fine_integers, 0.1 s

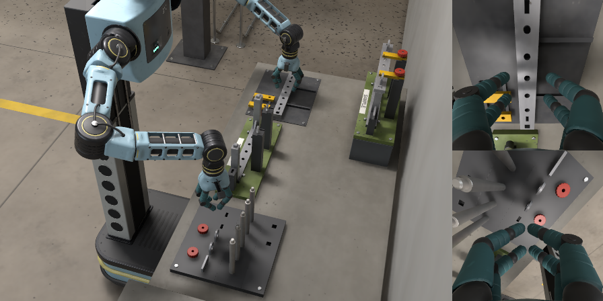R 422 -366 135, 0 0 -100, -82 -58 0, 2, tips 19 -11 129, 19 7 128, -19 9 128, -19 -10 128. L 467 385 51, 0 0 -100, 100 -1 0, 50, tips 18 33 131, 19 -33 131, -19 -33 131, -19 33 131. Base. Camera 779 -1359 1319, -23 70 -68, 95 31 0
42157,-36564,13526,-27879,14441,-57,210,1881,-1085,12895,1857,746,12765,-1857,907,12807,-1857,-955,12796,46673,38527,5063,22295,22112,-26,4957,1813,3306,13088,1857,-3271,13072,-1857,-3264,13123,-1857,3269,13105,0,0,0

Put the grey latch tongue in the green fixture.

42758,-44426,11531,-24592,19632,-150,1578,1881,-1603,13112,1857,1607,13105,-1857,1623,13151,-1857,-1581,13139,46677,38523,5065,22294,22110,-35,4999,1813,3327,13091,1857,-3307,13075,-1857,-3345,13119,-1857,3351,13102,-13,19,1
